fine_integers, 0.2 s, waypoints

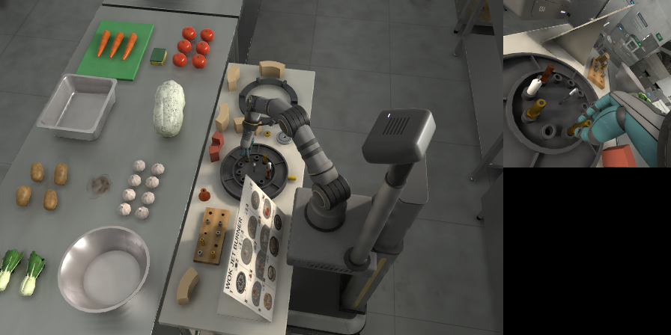R 390 -264 77, 0 0 -100, 29 96 0, 7, tips 12 27 105, 18 47 106, 3 47 105. Base. Camera 181 781 1560, 10 -55 -83, -99 -16 -1
39020,-26396,7667,-4627,-31059,-58,715,1240,2739,10475,1759,4740,10569,332,4688,10529,0,0,0

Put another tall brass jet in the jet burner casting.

39036,-26454,6246,-4547,-31114,21,0,1338,3526,10277,1711,4197,10403,350,4482,10430,48,-51,-9
